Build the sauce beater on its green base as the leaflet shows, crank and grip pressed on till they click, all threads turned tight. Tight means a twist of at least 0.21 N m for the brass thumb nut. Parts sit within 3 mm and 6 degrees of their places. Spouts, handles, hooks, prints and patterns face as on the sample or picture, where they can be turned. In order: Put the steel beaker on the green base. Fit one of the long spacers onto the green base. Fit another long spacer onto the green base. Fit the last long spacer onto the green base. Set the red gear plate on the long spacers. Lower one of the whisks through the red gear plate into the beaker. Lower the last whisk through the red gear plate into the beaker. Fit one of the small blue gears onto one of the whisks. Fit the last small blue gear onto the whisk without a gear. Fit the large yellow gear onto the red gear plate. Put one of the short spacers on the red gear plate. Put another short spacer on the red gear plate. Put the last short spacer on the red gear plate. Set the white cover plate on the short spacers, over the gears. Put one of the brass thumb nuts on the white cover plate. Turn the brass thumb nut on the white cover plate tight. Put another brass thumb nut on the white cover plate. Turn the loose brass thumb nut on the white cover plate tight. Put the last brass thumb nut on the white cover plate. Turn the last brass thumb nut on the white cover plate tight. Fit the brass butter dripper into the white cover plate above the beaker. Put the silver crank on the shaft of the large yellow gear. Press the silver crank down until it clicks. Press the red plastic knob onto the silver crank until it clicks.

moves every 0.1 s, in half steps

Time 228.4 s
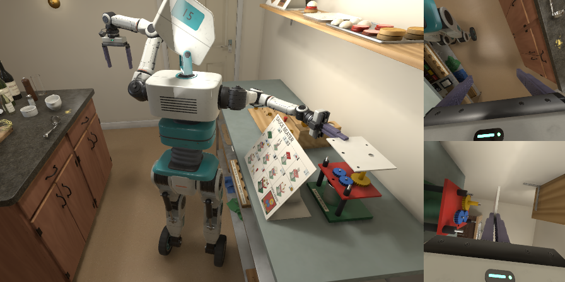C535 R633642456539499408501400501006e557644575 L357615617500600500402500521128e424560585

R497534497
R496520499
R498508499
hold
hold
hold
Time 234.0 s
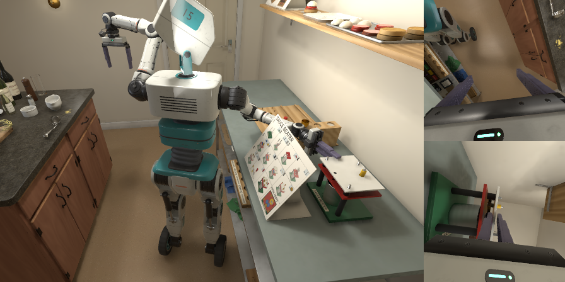C535 R632665456539500408500400500014e549663567 L357615617500600500402500521128e424560585

hold
hold
hold
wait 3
R500504500502498501500
hold
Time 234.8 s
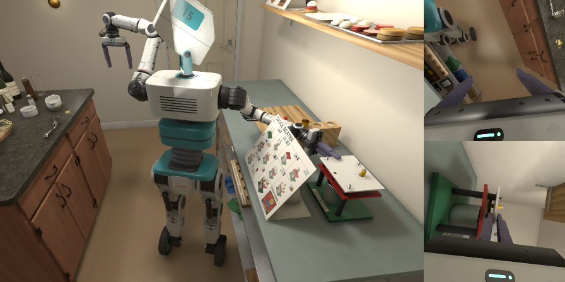C535 R632666456539500408500400500014e549663567 L357615617500600500402500521128e424560585

R499502502
hold
hold
hold
Re497506495
Re490522486
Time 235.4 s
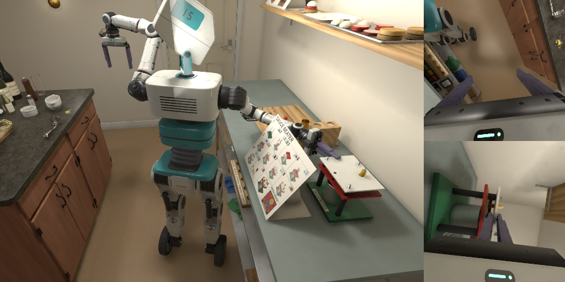C535 R632666456539500408500400500014e548663567 L357615617500600500402500521128e424560585

Re482536478
Re480540471
Re479542466
R501500498e479546460
Re479546454
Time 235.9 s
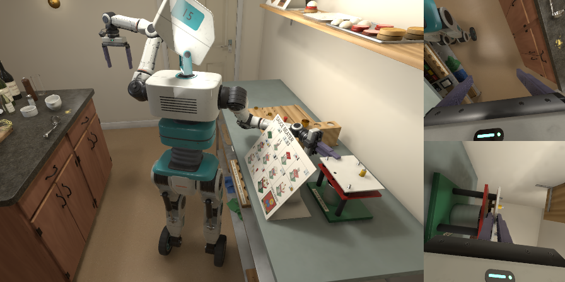C535 R632666456540500408500400500014e543675558 L357615617500600500402500521128e424560585

Re479546447
Re479546441
Re481544435
Re484540430
Re486536424
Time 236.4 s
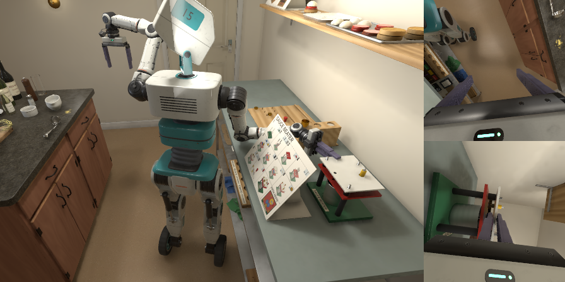C535 R632666456540500408500400500014e537687541 L357615617500600500402500521128e424560585

Re490532419
Re495526417
Re497520415
R499500504e499514424
R490500520e492508464
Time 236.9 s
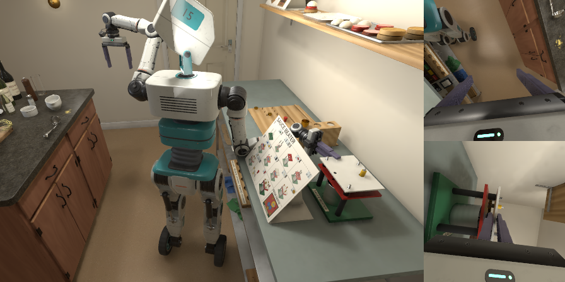C535 R632666457540500408500400500014e536693519 L357615617500600500402500521128e424560585

R480500538e484502505
R475500547e476500522
R474494542
R483478528
R492462512
